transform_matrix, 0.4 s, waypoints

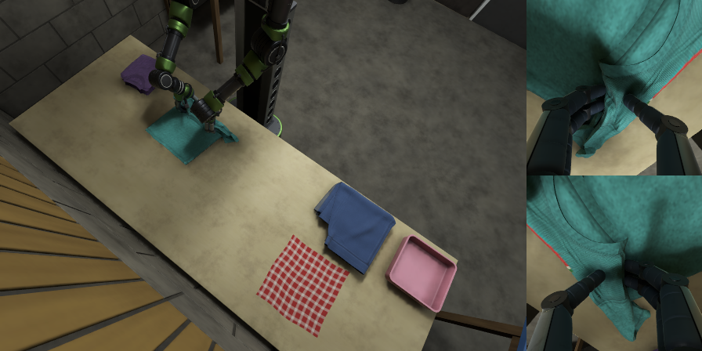R 347 -85 21, 0 0 -100, 86 -52 0, 24, tips 0 -21 146, 12 21 146, -12 20 147. L 350 73 22, 0 0 -100, -87 -49 0, 23, tips 0 21 145, 12 -20 147, -12 -20 147. Base. Camera 781 592 1113, -33 -15 -93, -60 79 8
right matrix: 0.516 0.857 -0.003 0.347 0.857 -0.516 -0.002 -0.085 -0.003 -0.002 -1.000 0.021; gripper: 0.024; thumb: 0.000 -0.021 0.146; index: 0.012 0.021 0.146; middle: -0.012 0.020 0.147
left matrix: 0.489 -0.872 0.003 0.350 -0.872 -0.489 0.005 0.073 -0.003 -0.005 -1.000 0.022; gripper: 0.023; thumb: 0.000 0.021 0.145; index: 0.012 -0.020 0.147; middle: -0.012 -0.020 0.147
base: 0.000 0.000 0.000

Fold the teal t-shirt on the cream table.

right matrix: 0.516 0.857 -0.003 0.345 0.857 -0.516 -0.002 -0.084 -0.003 -0.002 -1.000 0.021; gripper: 0.010; thumb: 0.000 -0.012 0.146; index: 0.012 0.015 0.146; middle: -0.012 0.012 0.147
left matrix: 0.489 -0.872 0.003 0.348 -0.872 -0.489 0.005 0.071 -0.003 -0.005 -1.000 0.021; gripper: 0.009; thumb: 0.000 0.013 0.145; index: 0.012 -0.012 0.147; middle: -0.012 -0.012 0.147
